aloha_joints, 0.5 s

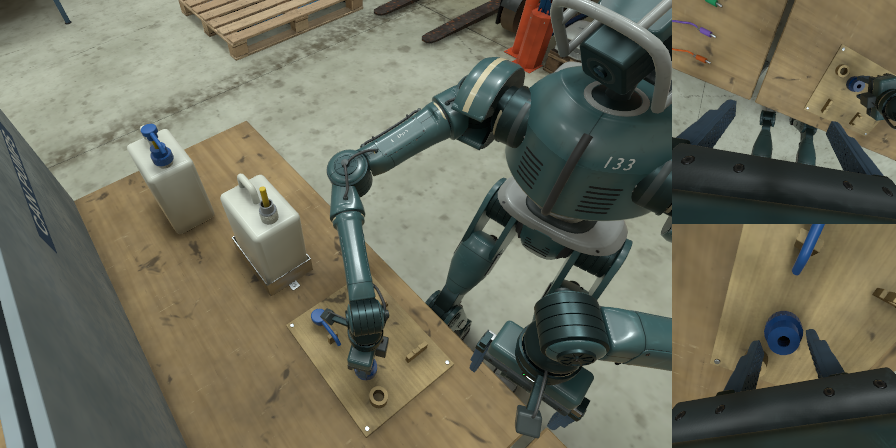R joints 72 27 -92 75 -102 76 -66, 523 -143 785, 0 1 -100, -90 -43 0, 52. L joints 107 26 -91 81 -76 99 -124, 506 115 1080, 0 0 -100, 0 -100 0, 110. Torso joints 379. Base. Camera 798 79 1718, -43 -44 -78, -67 74 -5
[1.869, 0.461, -1.591, 1.420, -1.323, 1.721, -2.166, 1.00, 1.265, 0.477, -1.608, 1.314, -1.788, 1.329, -1.150, 0.48, 0.379, 0.000, 0.000, 0.000]

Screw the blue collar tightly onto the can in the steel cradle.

[1.869, 0.461, -1.591, 1.420, -1.323, 1.721, -2.166, 1.00, 1.239, 0.463, -1.617, 1.281, -1.801, 1.299, -1.164, 0.48, 0.379, 0.000, 0.000, 0.000]
